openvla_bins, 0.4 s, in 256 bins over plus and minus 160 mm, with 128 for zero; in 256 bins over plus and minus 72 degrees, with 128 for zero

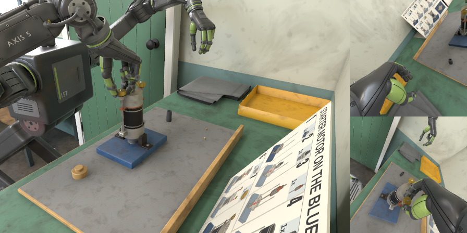R -137 -65 600, -4 89 45, 61 -33 72, 17, tips 15 33 124, 24 64 125, 7 65 126, -9 40 62, -21 40 56. L 90 -260 929, -5 89 46, -56 -41 72, 33, tips 15 -23 125, 24 -70 125, 6 -71 125, -10 -40 66, -22 -39 59. Base. Camera 427, 5 -89 -46

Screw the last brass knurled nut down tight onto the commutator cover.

128 127 130 125 194 162 5 129 129 128 127 126 127 127 127 127 127 128 126 127 128 126 128 128 128 128 128 128 86 128 128 128 128 128 128 128 128 128 128 128 128 128 128 128 128 128 128
